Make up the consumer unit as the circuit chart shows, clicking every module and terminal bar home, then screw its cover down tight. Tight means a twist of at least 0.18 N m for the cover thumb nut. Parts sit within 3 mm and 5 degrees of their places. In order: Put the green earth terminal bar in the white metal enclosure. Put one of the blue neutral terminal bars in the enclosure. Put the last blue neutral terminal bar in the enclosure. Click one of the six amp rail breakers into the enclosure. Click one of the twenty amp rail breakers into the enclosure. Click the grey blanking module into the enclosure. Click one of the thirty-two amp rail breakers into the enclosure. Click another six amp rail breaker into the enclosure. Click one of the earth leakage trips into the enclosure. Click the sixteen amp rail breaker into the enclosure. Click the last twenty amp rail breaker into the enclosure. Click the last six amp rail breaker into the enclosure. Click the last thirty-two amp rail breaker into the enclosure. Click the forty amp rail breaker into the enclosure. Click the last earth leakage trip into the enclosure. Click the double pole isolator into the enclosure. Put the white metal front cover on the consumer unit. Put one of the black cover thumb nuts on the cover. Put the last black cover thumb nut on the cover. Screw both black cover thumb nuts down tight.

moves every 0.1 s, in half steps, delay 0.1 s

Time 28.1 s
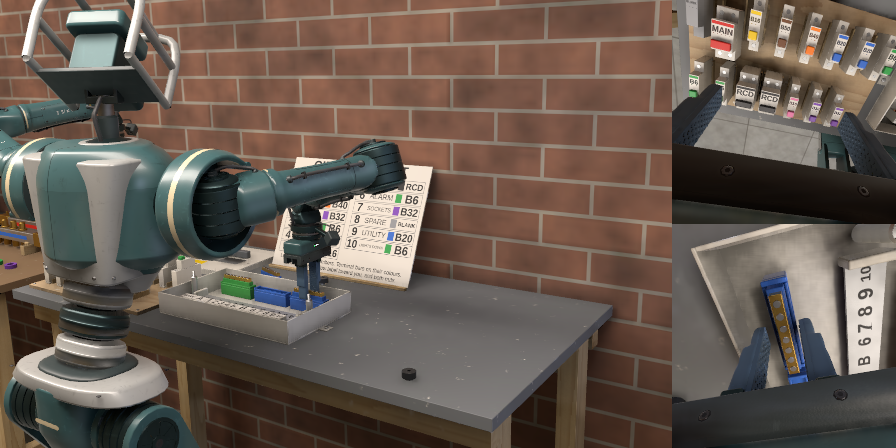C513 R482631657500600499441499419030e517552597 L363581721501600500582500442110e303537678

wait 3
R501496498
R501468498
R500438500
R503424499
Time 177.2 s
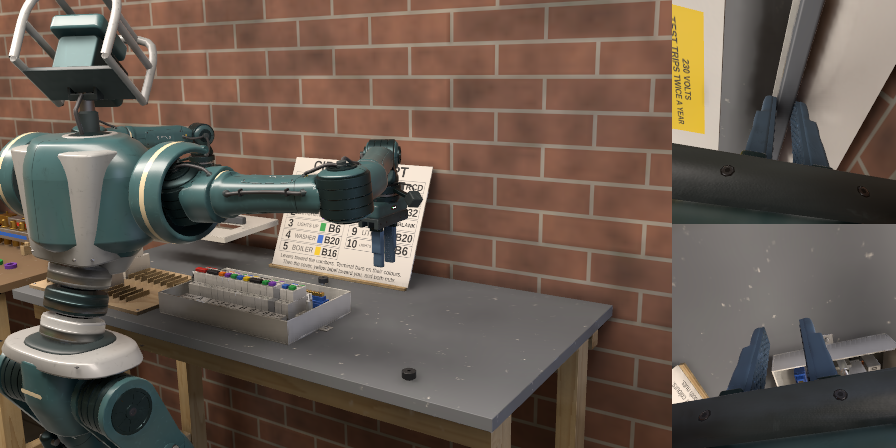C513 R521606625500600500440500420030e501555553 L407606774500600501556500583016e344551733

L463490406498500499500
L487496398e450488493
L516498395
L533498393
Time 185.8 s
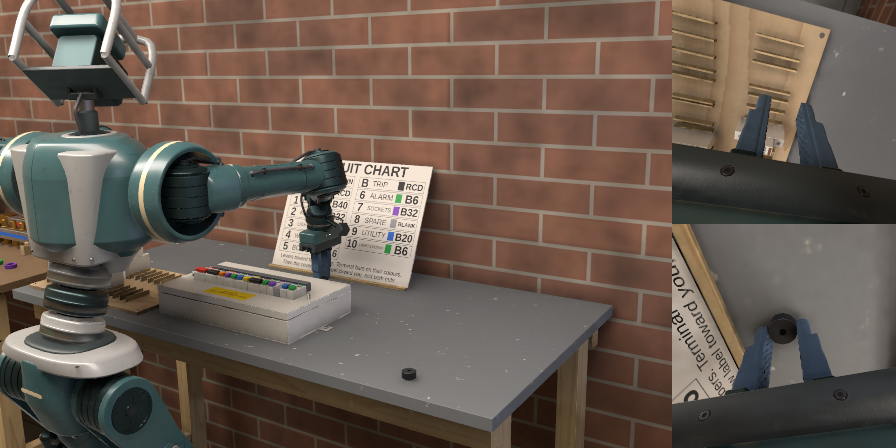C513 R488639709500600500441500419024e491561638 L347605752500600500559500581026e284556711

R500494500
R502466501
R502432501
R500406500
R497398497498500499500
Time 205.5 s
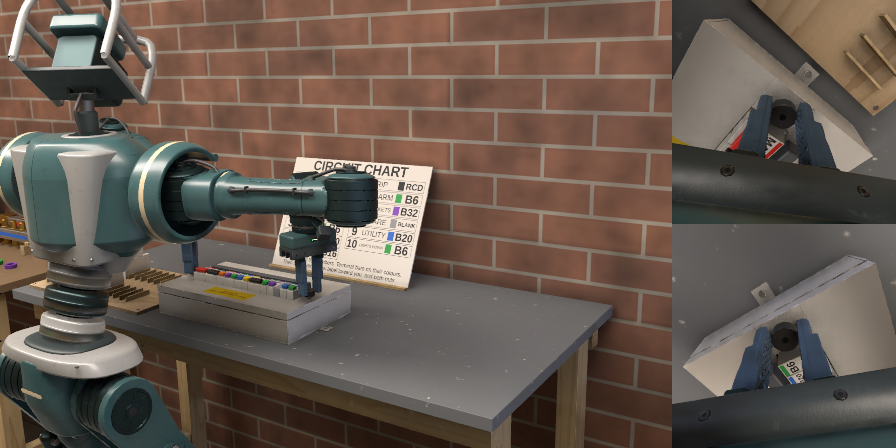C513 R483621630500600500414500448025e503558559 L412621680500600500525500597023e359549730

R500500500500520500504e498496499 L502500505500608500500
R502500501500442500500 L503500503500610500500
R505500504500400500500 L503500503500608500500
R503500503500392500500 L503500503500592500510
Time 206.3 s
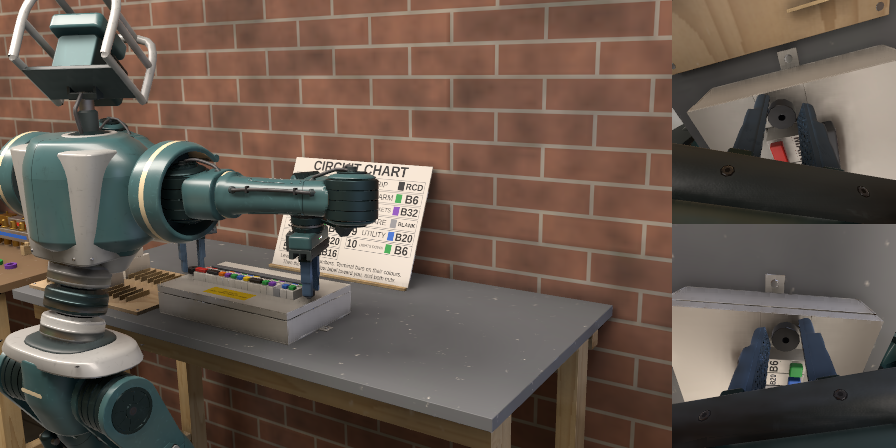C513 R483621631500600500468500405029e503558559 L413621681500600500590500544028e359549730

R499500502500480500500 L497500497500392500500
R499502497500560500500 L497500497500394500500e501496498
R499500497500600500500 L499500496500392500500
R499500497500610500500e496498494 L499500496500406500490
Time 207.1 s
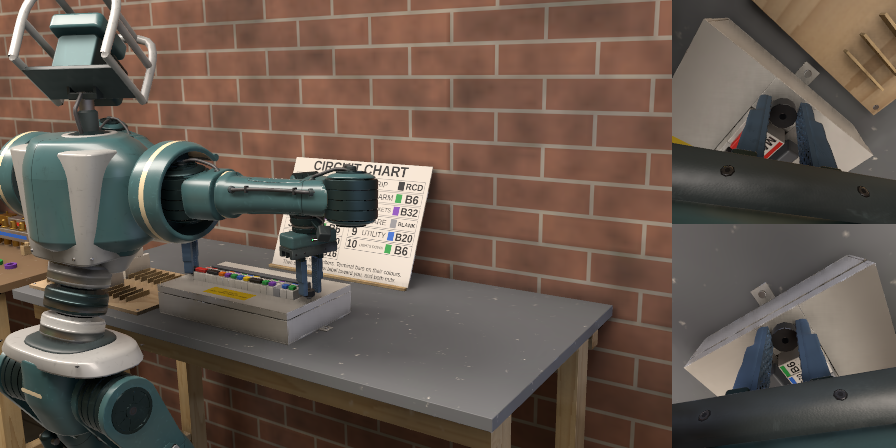C513 R483621630500600500414500449023e503558559 L412621680500600500524500597025e359549730

R499500502500520500505e500496500 L502502505500608500504
R503500503500442500500 L502502505500608500500
R503500503500402500500 L502502505500608500500
R503502503500392500500 L503502503500594500510
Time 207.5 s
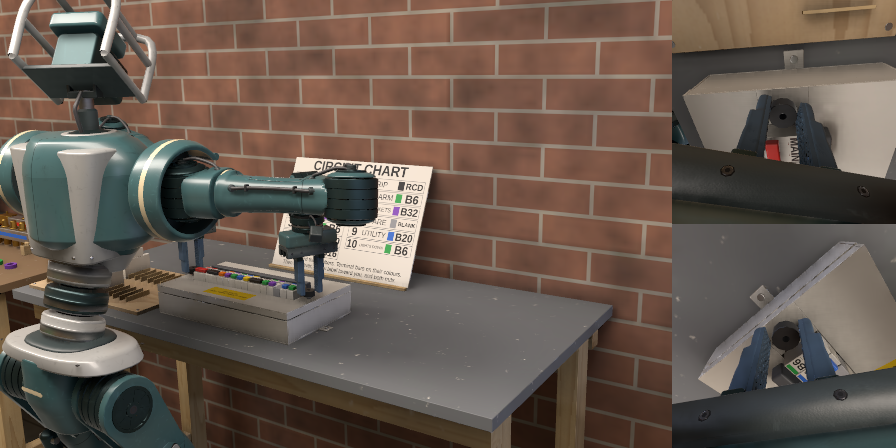C513 R483621630500600500415500448028e503557559 L413621681500600500586500551025e359548730

R503500503500392500500 L499502502500520500504
R503500503500392500500 L498498499500442500500
R501500504500392500500e502494505 L497498497500402500500e498500499
R501500504500400500500 L497500497500394500500
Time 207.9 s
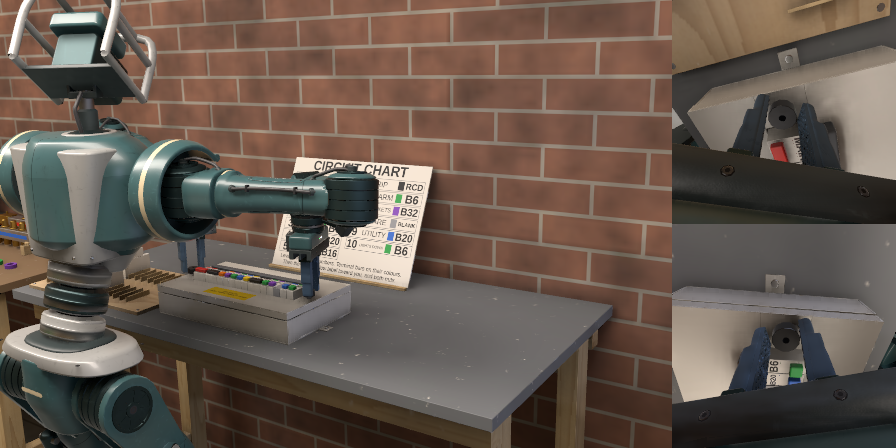C513 R483621631500600500477500403028e504558559 L413621681500600500585500552029e359549730

R501500503500436500500 L497500497500392500500
R500500500500476500500 L499500497500392500500e500494500
L499500496500392500500
L499500496500400500500
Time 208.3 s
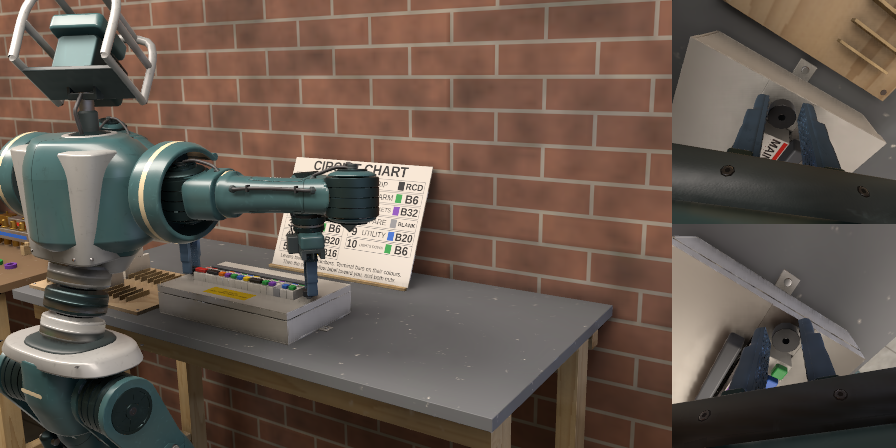C513 R483621631500600500516500401028e504557560 L412621680500600500523500597029e358549730

L499500497499436502500
hold
L500500500500496500500
hold
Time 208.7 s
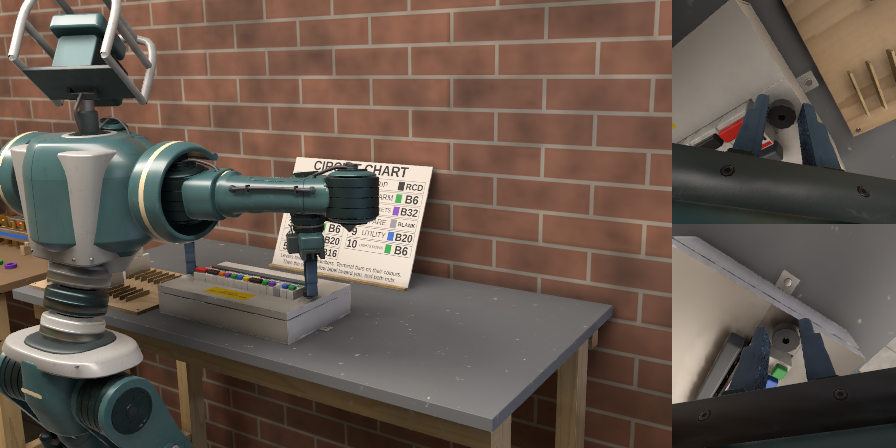C513 R483621631500600500515500401028e504557560 L412621680500600500485500599029e359549730

hold
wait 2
R501500498500544500490 L501500503500544500489
R499500497500586500500 L501500503500588500500
R499500497500606500500 L501500504502606501500e500496500
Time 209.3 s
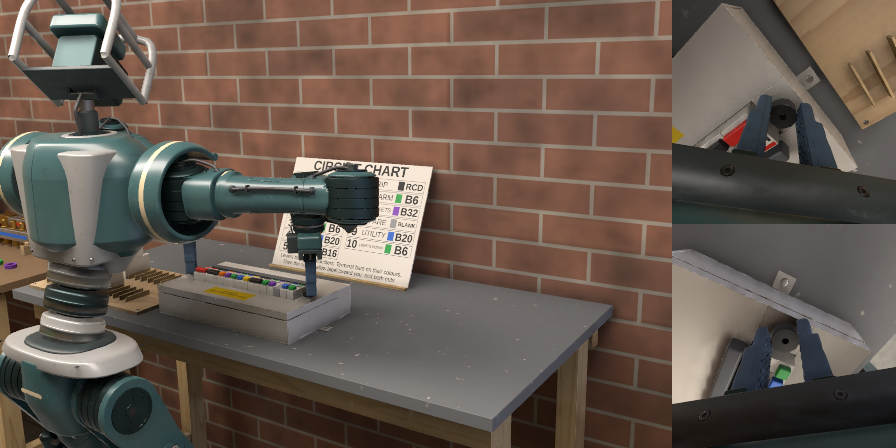C513 R483621631500600500495500400025e504557560 L412621680500600500505500600024e359549730

R497500497500608500500 L501500504500608500500
R497500497500606500493e496496494 L502500505500606500500
R496500499500606500504 L502500505500606500500
R496500499500608500500 L503500503500608500500
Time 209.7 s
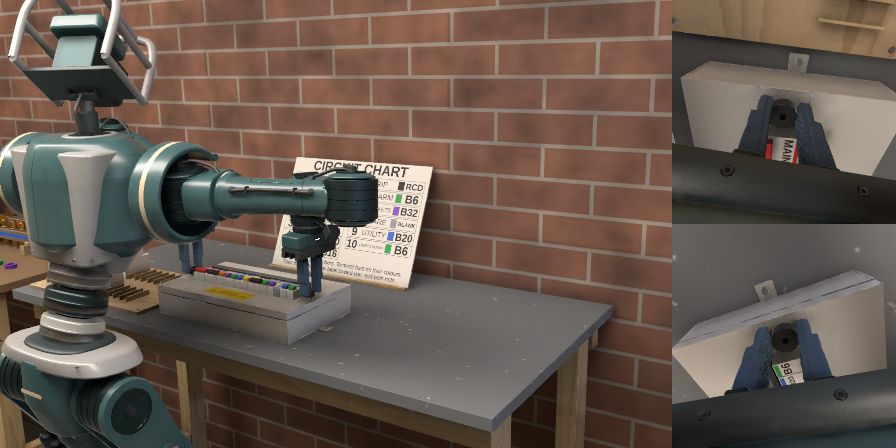C513 R483621630500600500426500433025e503558559 L413621681500600500574500567024e359549730

R496500501500594500510 L503500503500594500510e500498500
R499500502500520500504 L501500503500520500505
R502500501500440500500 L498500499500440500500
R504500501500402500500 L497500497500402500500
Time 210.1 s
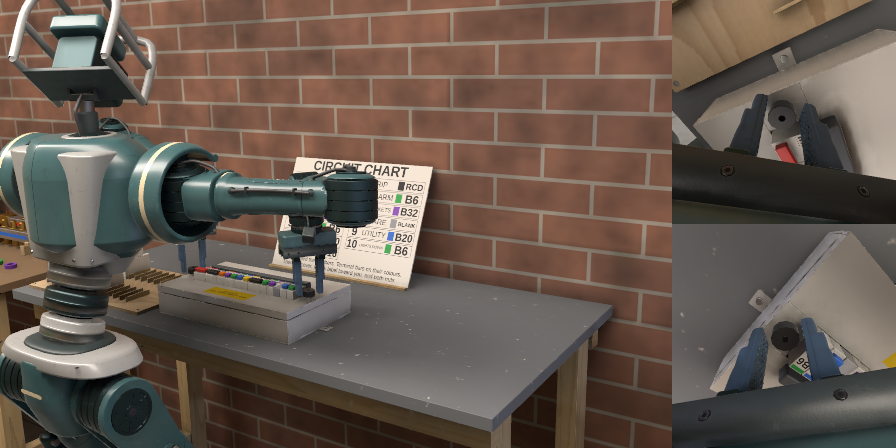C513 R482621630500600500407500464029e503558559 L413621681500600500593500536029e359549730

R503500503500394500500e501494503 L497500497500394500500e497494501
R503500503500392500500 L497500497500392500500
R502500505500392500500 L498500495500392500500
R501500504500392500500 L499500496500392500500
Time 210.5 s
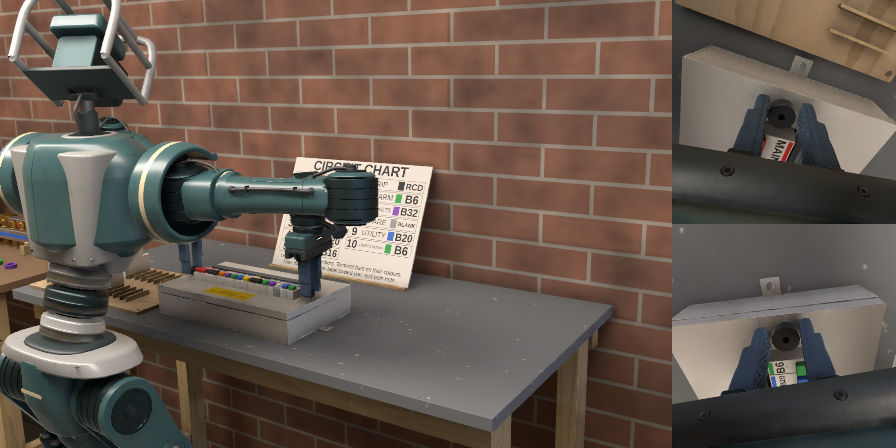C513 R483621630500600500459500409029e503557559 L412621680500600500541500591028e359548730

R501500504500408500490 L499500496500408500490
R500500500500480500500 L500500500500482500500
R501500498500558500500 L501500503500558500500e497494501
R501500498500600500500 L501500504500598500500
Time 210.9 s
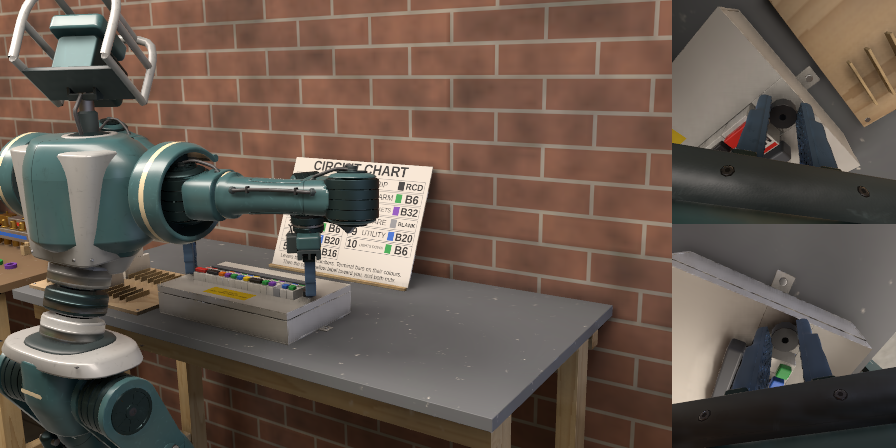C513 R483621631500600499494499400024e504558560 L412621680500600500507500600025e359549730

R499500497502608501500e496496492 L502500505500606500500
R499500497500608500494 L502500505500608500493
R497500497500608500500 L503500503501608498504
R496500499501606498500 L503500503500606500500
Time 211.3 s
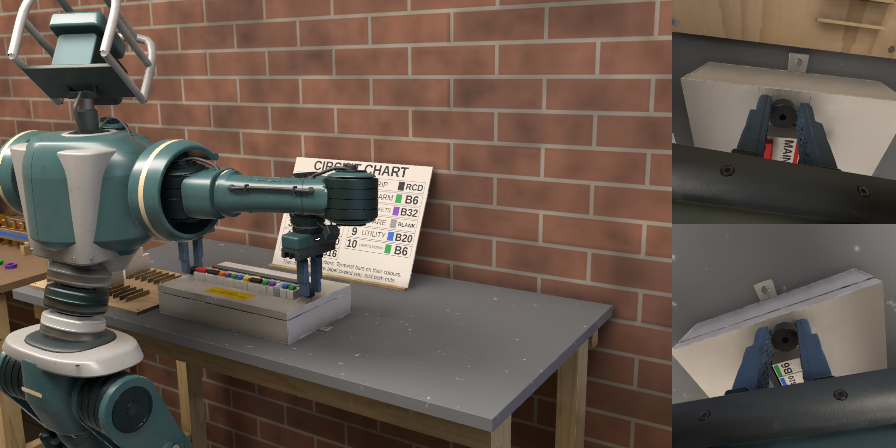C513 R483621630500600500426500433024e503557559 L412621681500600500575500567025e359548730

R496500499500592500510 L503500503500592500510
R500500500500520500504 L501500503501522498504
R504500501500442500500 L498500499500442500500e498496499
R503500503501402498500e501494503 L497500497500400500500e501496498
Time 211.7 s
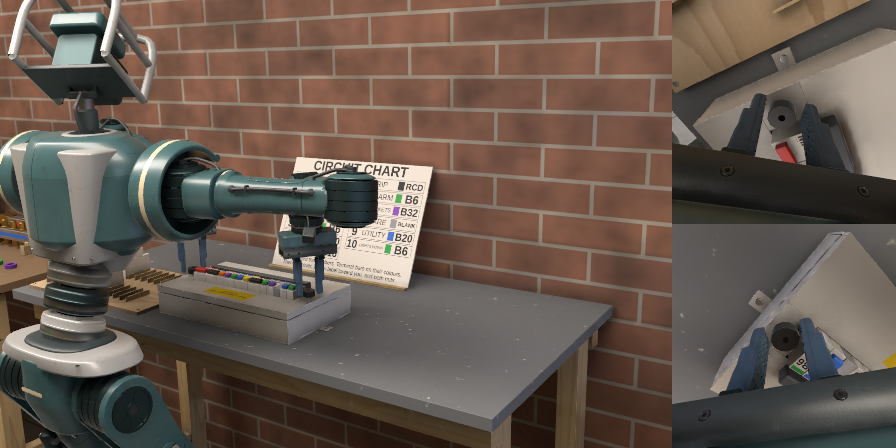C513 R483621630500600500407500464028e503558559 L413621681500600500594500535030e359549730

R503500503500392500500 L497500497500392500500
R503498503500392500500 L497500497500392500500
R503500503500394500500 L497502497500394500500e500496500
R501500504500392500500 L499500496500392500500
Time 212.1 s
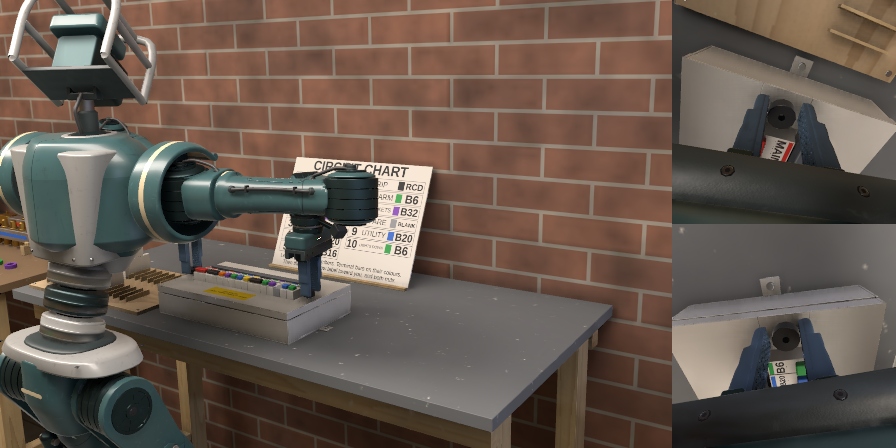C513 R483621630500600500450500413028e503557559 L412621681500600500550500586029e358549730

R501500504500406500490 L499500496500406500489
R500500500500480500500 L501500498500480500500
R501500498500558500500 L501500504500558500500
R499500497500600500500e498494495 L501500504500598500500e501496498
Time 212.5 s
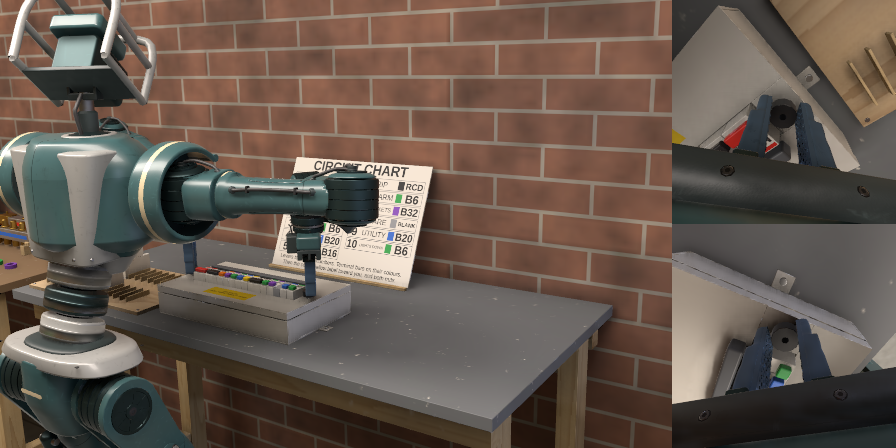C513 R483621631500600500501500400024e504558560 L412621680500600500499500600024e359549730

R499500497500608500500 L501500504500606500500
R499500497500606500500 L502500505500608500500
R497500497500606500500 L502500505500608500500
R496500499500606500500 L503500503500606500500
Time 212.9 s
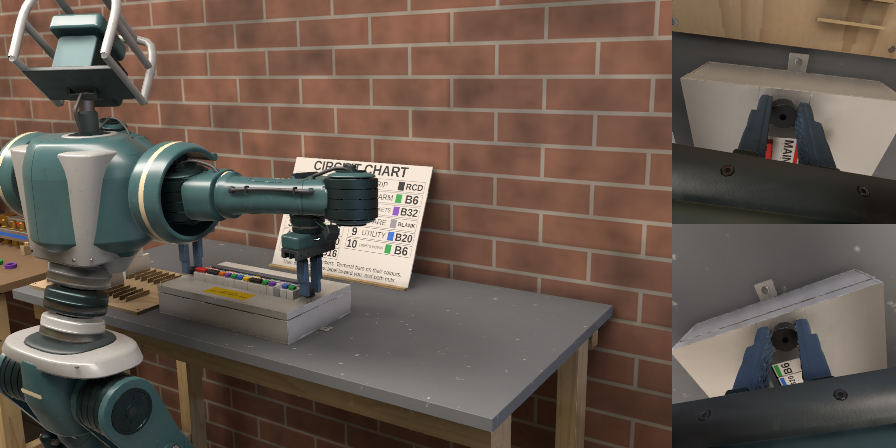C513 R483621630500600500426500433024e503557559 L413621681500600500575500567023e359549730

R496500499500594500510 L503500503500592500510e503496499
R500500500500520500505 L501500503500520500505
R504500501500442500500 L498500499500442500500
R504500501500402500500 L497500497500402500500
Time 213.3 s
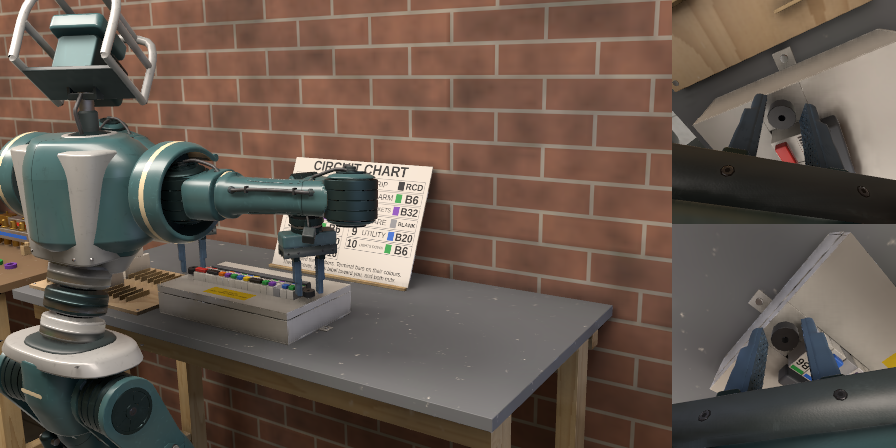C513 R483621630500600500407500464029e503558559 L413621681500600500593500536029e359549730

R503500503500392500500e501496504 L497500497500392500500
R503500503500392500500 L497500497500392500500
R502500505500392500500 L497500497500392500500e501492498
R501502504500392500500e501498504 L499500496500392500500
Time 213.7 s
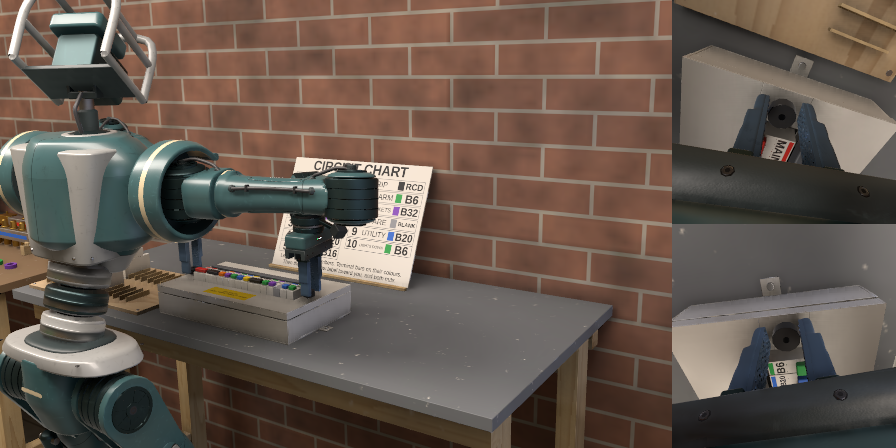C513 R483621630500600500459500409029e503557559 L412621680500600500542500591028e359549730

R501500504500406500489 L499500496500408500490
R499498502500478500500 L501500498500480500500
R501500498500558500500 L501502504500558500500
R499500497500600500500 L501502504500598500500
